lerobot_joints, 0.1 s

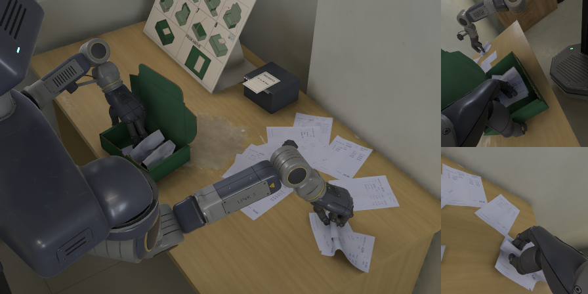R joints -30 41 54 81 -41 -68 12, 586 -296 13, 0 0 -100, 79 -62 0, 0, tips 16 43 121, 23 58 124, 6 58 123, -10 43 56, -22 42 51. L joints 56 46 -57 76 76 -99 -83, 460 266 18, 0 0 -100, 0 100 0, 65, tips 15 -8 125, 24 -86 126, 7 -89 125, -10 -40 66, -22 -39 60. Torso joints 494. Base. Camera -251 -726 1060, 55 50 -67, 68 -73 0
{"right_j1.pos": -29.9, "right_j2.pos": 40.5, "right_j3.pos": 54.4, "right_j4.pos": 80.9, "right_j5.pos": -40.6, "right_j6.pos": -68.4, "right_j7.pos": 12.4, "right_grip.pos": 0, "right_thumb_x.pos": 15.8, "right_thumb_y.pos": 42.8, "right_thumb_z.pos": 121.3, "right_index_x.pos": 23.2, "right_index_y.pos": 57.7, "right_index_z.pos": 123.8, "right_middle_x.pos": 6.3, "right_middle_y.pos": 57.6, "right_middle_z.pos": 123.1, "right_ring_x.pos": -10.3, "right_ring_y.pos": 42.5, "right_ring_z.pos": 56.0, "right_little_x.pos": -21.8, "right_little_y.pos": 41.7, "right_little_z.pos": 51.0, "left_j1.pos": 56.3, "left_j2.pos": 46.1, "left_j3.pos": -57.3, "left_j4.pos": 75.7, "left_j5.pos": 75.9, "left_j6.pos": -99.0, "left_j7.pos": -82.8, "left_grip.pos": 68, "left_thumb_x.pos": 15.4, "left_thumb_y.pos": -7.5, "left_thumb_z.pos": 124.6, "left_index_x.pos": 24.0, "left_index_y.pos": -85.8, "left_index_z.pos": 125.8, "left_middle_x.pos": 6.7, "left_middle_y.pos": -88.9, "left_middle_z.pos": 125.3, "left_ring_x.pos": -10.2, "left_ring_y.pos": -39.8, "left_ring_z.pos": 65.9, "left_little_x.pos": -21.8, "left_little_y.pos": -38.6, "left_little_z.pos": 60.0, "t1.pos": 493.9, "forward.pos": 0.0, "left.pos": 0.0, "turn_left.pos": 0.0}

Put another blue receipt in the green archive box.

{"right_j1.pos": -29.9, "right_j2.pos": 40.7, "right_j3.pos": 54.3, "right_j4.pos": 80.9, "right_j5.pos": -40.7, "right_j6.pos": -68.5, "right_j7.pos": 12.3, "right_grip.pos": 0, "right_thumb_x.pos": 16.8, "right_thumb_y.pos": 46.8, "right_thumb_z.pos": 120.3, "right_index_x.pos": 22.2, "right_index_y.pos": 54.7, "right_index_z.pos": 123.8, "right_middle_x.pos": 6.0, "right_middle_y.pos": 54.8, "right_middle_z.pos": 121.9, "right_ring_x.pos": -10.5, "right_ring_y.pos": 42.8, "right_ring_z.pos": 55.8, "right_little_x.pos": -21.3, "right_little_y.pos": 41.4, "right_little_z.pos": 51.3, "left_j1.pos": 56.4, "left_j2.pos": 46.2, "left_j3.pos": -57.7, "left_j4.pos": 75.4, "left_j5.pos": 75.1, "left_j6.pos": -99.0, "left_j7.pos": -83.0, "left_grip.pos": 64, "left_thumb_x.pos": 15.4, "left_thumb_y.pos": -10.5, "left_thumb_z.pos": 124.6, "left_index_x.pos": 23.9, "left_index_y.pos": -82.2, "left_index_z.pos": 126.1, "left_middle_x.pos": 5.9, "left_middle_y.pos": -92.3, "left_middle_z.pos": 125.0, "left_ring_x.pos": -10.3, "left_ring_y.pos": -40.7, "left_ring_z.pos": 65.5, "left_little_x.pos": -21.5, "left_little_y.pos": -38.6, "left_little_z.pos": 60.1, "t1.pos": 493.6, "forward.pos": 0.0, "left.pos": 0.0, "turn_left.pos": 0.0}
